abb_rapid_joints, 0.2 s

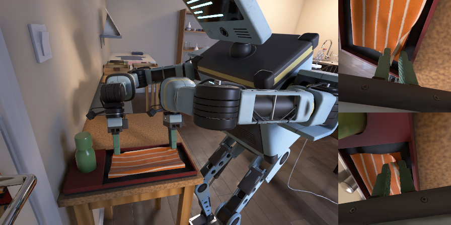R joints 107 35 -77 95 85 -73 72, 564 -94 36, 10 38 -92, -24 -89 -40, 16. L joints 126 -7 -102 101 93 -100 91, 362 -37 36, 11 38 -92, -25 -88 -39, 16. Torso joints 342. Base. Camera 679 436 440, -47 -77 -42, -86 50 6
T_ROB_R: MoveAbsJ [106.6,34.9,-77.2,95.1,85.1,-72.8,72.4], vmax, fine, tool0;
T_ROB_R: g_MoveTo 16.0;
T_ROB_L: MoveAbsJ [126.1,-7.5,-101.6,100.6,92.9,-100.3,91.4], vmax, fine, tool0;
T_ROB_L: g_MoveTo 15.9;
Set_torso [342.4];
Set_base [0.0,0.0,0.0];

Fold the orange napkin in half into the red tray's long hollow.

T_ROB_R: MoveAbsJ [106.9,35.1,-77.0,95.3,85.4,-73.2,72.5], vmax, fine, tool0;
T_ROB_L: MoveAbsJ [126.3,-7.6,-101.3,100.5,93.2,-100.5,91.4], vmax, fine, tool0;
Set_base [-0.1,0.1,0.0];
